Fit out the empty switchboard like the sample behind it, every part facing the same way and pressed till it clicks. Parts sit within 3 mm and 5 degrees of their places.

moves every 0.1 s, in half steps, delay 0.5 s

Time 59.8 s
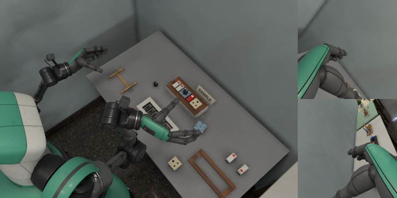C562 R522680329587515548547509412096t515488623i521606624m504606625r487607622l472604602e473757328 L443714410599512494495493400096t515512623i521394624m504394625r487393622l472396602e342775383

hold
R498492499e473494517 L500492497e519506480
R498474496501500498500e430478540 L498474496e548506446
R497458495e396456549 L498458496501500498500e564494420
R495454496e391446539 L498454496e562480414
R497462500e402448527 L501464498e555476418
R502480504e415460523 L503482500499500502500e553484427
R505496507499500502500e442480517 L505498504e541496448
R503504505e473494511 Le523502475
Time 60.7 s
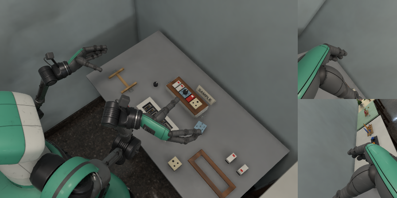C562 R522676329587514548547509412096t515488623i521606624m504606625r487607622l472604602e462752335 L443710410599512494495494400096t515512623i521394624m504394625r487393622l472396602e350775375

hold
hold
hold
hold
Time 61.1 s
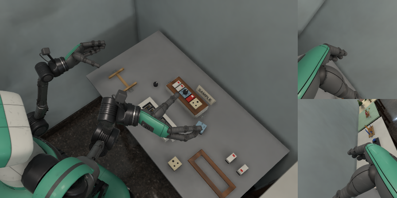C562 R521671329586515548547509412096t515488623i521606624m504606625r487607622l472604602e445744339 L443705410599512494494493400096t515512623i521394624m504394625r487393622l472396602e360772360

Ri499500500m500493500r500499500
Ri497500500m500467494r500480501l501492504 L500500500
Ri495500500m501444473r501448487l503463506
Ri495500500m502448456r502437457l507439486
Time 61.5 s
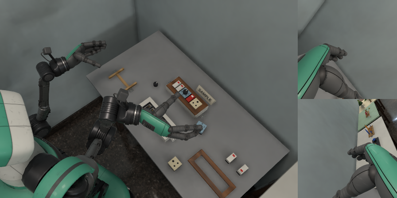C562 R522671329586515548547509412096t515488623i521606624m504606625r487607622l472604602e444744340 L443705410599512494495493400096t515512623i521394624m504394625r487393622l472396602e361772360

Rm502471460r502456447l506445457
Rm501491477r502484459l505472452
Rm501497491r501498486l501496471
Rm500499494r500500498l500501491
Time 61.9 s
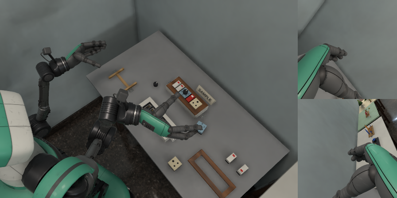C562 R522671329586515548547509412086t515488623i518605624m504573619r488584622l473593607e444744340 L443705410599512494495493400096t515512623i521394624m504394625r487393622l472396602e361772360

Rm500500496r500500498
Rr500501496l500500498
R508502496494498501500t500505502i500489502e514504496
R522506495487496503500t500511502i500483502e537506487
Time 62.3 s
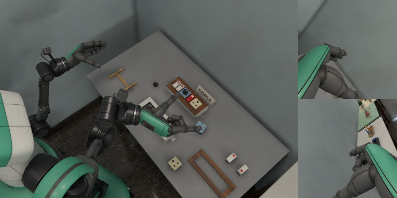C562 R522671329586515548547509412071t515488623i515605624m506543578r490539569l479539562e444744340 L443705410599512494495493400096t515512623i521394624m504394625r487393622l472396602e361772360

R538514492478492505500t500511501i500484501e560514475
R549526491469490506500t500512500i500489500e574524458
R551536488465488507500t500510500i500496500e579534443
R551544488462486508500i500499500e576538431
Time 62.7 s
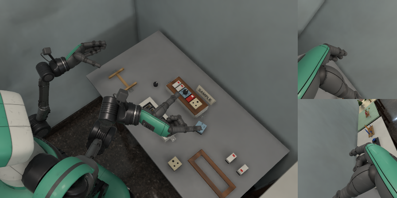C562 R522671329586515548548508412070t515488623i515603624m506543574r490540566l479539560e445744340 L443705410599512494495493400096t515512623i521394624m504394625r487393622l472396602e361772360

R547546490462486508500t500514500i501483499m500500499r500500499l500500499e570538423
R545550490462486508500t500501500i500499500m500501500r499500500l501500500e563538415
R543550492462486508500t500502500i500501500m500500501r500500501l500500501e556532411
R542552491462486508500m500500501r500500501l500500501e539528423
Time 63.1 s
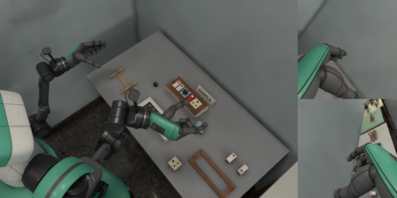C562 R531677328583528549553494415046t515503625i515586626m506543574r490540566l479539559e458749332 L443705410599512494495493400096t515512623i521394624m504394625r487393622l472396602e360772360

R540552492462486508500e518524442
R539554494462486508500e502522460
R538554495462486508500e495520472
R538556495462486508500e496518471
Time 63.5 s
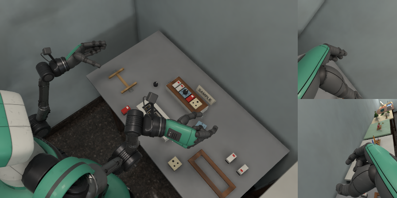C562 R540687326576545547561475425038t515510625i515581626m506544574r490540566l479539559e471756316 L443705410599512494495493400096t515512623i521394624m504394625r487393622l472396602e360772360

R538554495462486508500
R539556494462486508500
R536556494462486508500
R536556494462486508500
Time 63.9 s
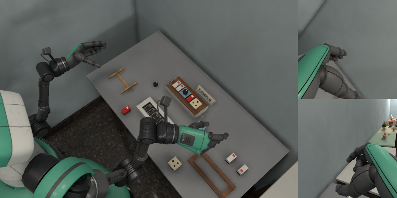C562 R547698324569560540569461440038t515510625i515584626m506544575r490540567l478539560e473761306 L443705410599512494495493400096t515512623i521394624m504394625r487393622l472396602e361772360

R535556495462488508500
R535558495462488508500
R534558497462486508500
R535558495462486508500
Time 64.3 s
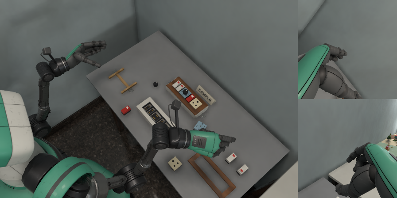C562 R555710323562573529577451459038t515510625i515584626m506544575r490540567l478539560e473763299 L443705410599512494495493400096t515512623i521394624m504394625r487393622l472396602e361772360

R535558495464486506500
R535560495462486508500e509498458
R534560497462486508500e512496461
R534560497462486508500e511494465
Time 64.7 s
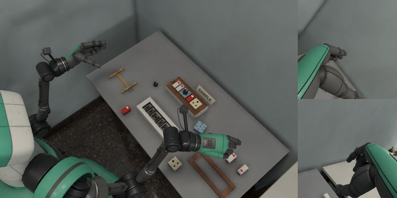C562 R562722322556582513583447479038t515510625i515584626m506544575r490540567l478539560e474765291 L443705410599512494495493400096t515512623i521394624m504394625r487393622l472396602e361772360

R533562499464486509500e512494471
R534558497465486507500
R534560497462486508500
R534560497462486508500
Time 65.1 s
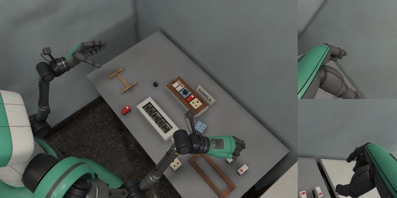C562 R569734320551586496586449501038t515510625i515584626m506544575r490540567l478539560e476764283 L443705410599512494495493400096t515512623i521394624m504394625r487393622l472396602e361772360

R534560497462486508500
R533562499464486506500
R534562497462486508500
R532562496462486508500
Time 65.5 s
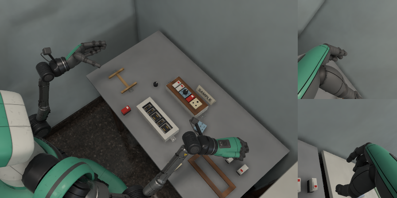C562 R576746319547586478588457522038t515510625i515584626m506544575r490540567l478539560e479763278 L443705410599512494495493400096t515512623i521394624m504394625r487393622l472396602e361772360

R534560497464486509500
R534560497464486509500
R534558497465486507500
R534556497466486506500
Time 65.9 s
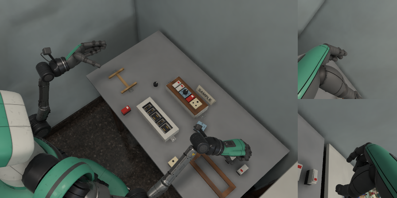C562 R583758318545580460587470539038t515510625i515584626m506544575r490540567l478539560e482760275 L443705410599512494495493400096t515512623i521394624m504394625r487393622l472396602e361772360

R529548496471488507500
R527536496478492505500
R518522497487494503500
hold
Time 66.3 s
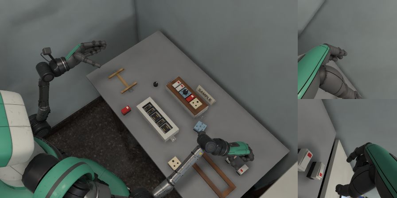C562 R590770317545570445584488553038t515510625i515584626m506544575r490540567l478539560e486757276 L443705410599512494495493400096t515512623i521394624m504394625r487393622l472396602e361772360

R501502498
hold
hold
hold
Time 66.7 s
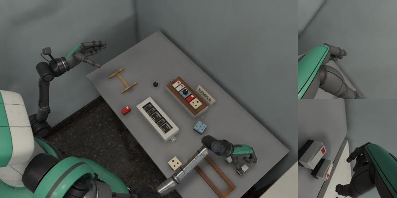C562 R595778316546562437581500559038t515510625i515584626m506544575r490540567l478539560e488754279 L443705410599512494495493400096t515512623i521394624m504394625r487393622l472396602e361772360

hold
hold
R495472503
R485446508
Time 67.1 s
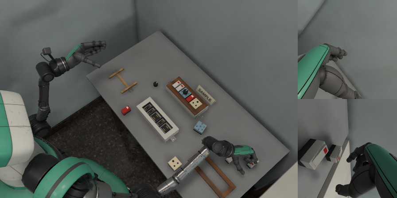C562 R596778315546562437581500559038t515510625i515584626m506544575r490540567l478539560e488754279 L443705410599512494495493400096t515512623i521394624m504394625r487393622l472396602e361772360

R464430522
R441436534
R431454539
R438476534
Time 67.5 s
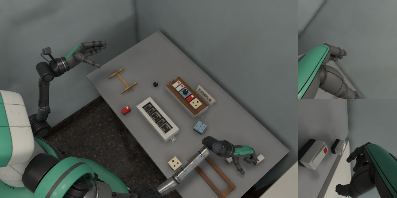C562 R595777316546562437581500559038t515510625i515584626m506544575r490540567l478539560e488754278 L443705410599512494495493400096t515512623i521394624m504394625r487393622l472396602e361772360

R461494522
hold
hold
hold
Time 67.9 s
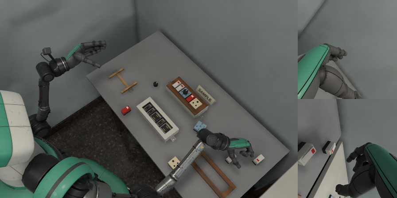C562 R585765321547562437580499560038t515510625i515584626m506544575r490540567l478539560e487755278 L443705410599512494495493400096t515512623i521394624m504394625r487393622l472396602e361772360

B500498501
B499493502
B498485505
B497476508
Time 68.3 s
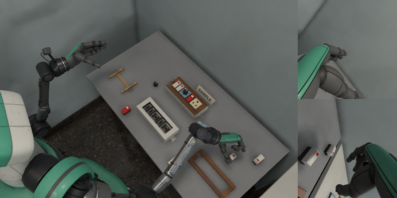C562 R581764324546562437580500559038t515510625i515584626m506544575r490540567l478539560e486756278 L443705410599512494495493400096t515512623i521394624m504394625r487393622l472396602e361772360

L505498494 B497468511
B496461513
B496455515
B495450517
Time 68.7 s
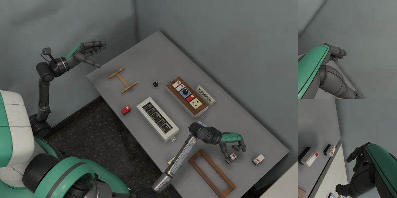C562 R582764324547562437580500560038t515510625i515584626m506544575r490540567l478539560e488756278 L443705410599512494495493400096t515512623i521394624m504394625r487393622l472396602e362772358

B495446518
B495444518
B495443519
B495443519
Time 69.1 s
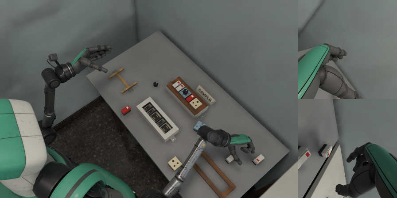C562 R593764322549562439578500563038t515510625i515584626m506544575r490540567l478539560e501756272 L452705402599512498499493400096t515512623i521394624m504394625r487393622l472396602e372772348

B495445519
B495448517
B495452516
B496457514
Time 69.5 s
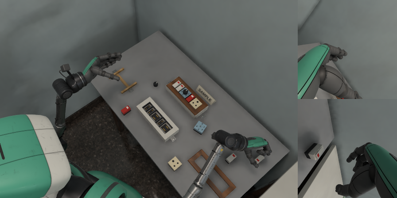C562 R610764319552562441575500566038t515510625i515584626m506544575r490540567l478539560e520756265 L465705392599512503504493400096t515512623i521394624m504394625r487393622l472396602e387772335

B497464512
B497472509
B497479507
B498488504
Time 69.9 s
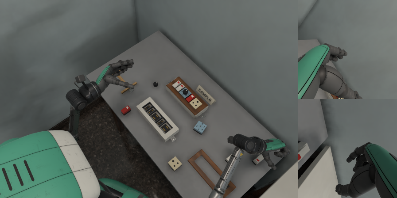C562 R625764318555562444571500570038t515510625i515584626m506544575r490540567l478539560e538756260 L477705384599512508509493401096t515512623i521394624m504394625r487393622l472396602e402772322

hold
hold
hold
hold
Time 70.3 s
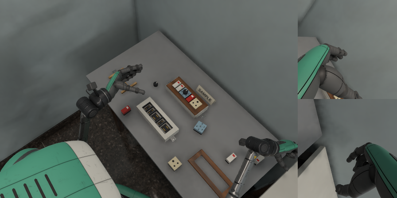C562 R635764317556562446569500572038t515510625i515584626m506544575r490540567l478539560e549756257 L485705379599512511512493401096t515512623i521394624m504394625r487393622l472396602e412772315

hold
R479506506500504500500
R455512517502510501500
R432526529502514501500
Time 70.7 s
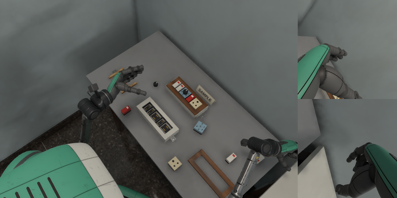C562 R635764317557562446569500572038t515510625i515584626m506544575r490540567l478539560e550756256 L484705379599512511512493401096t515512623i521394624m504394625r487393622l472396602e412772315

R425538531502518501500
R423552530502518501500
R431554526502518501500
R448548519502514501500
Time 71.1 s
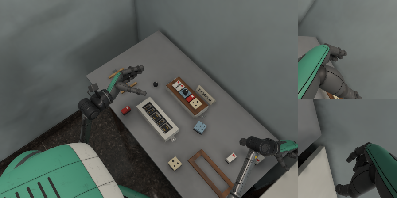C562 R631765318555563444571500570038t515510625i515584626m506544575r490540567l478539560e548757257 L485705378599512511512493401096t515512623i521394624m504394625r487393622l472396602e412772315

R466538513502510501500
R482522506
hold
hold
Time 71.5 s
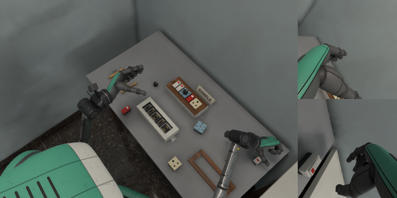C562 R616775324547564439579500561038t515510625i515584626m506544575r490540567l478539560e542762263 L485705379599512511512493401096t515512623i521394624m504394625r487393622l472396602e412772315

hold
R497512503
R495526506500498500500
R495536506
